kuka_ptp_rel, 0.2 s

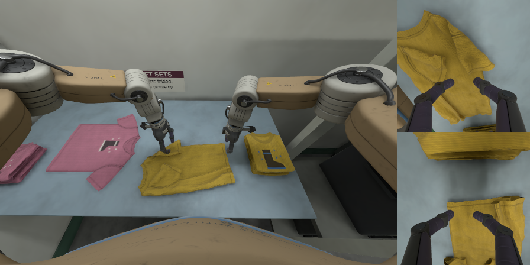R joints 89 9 -109 78 -70 -1 -20, 437 -137 85, 7 0 -100, -100 2 -7, 36, tips 0 -27 146, 0 26 146. L joints 95 14 -114 83 -61 11 -31, 421 131 105, -3 -14 -99, 98 -19 0, 36, tips 0 27 146, 0 -26 146. Torso joints 558. Base. Head 0 52. Camera 98 0 620, 61 0 -79, 0 -100 0

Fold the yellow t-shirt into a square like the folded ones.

R: PTP_REL {A1 0.08, A2 0.21, A3 0.16, A4 0.78, A5 -0.14, A6 -0.34, A7 0.50}
R: GRIP(36.8)
L: PTP_REL {A1 0.11, A2 0.28, A3 0.14, A4 0.80, A5 -0.04, A6 -0.38, A7 0.42}
L: GRIP(36.7)
SET_base({forward 9.1, left -1.3, turn_left -0.08})
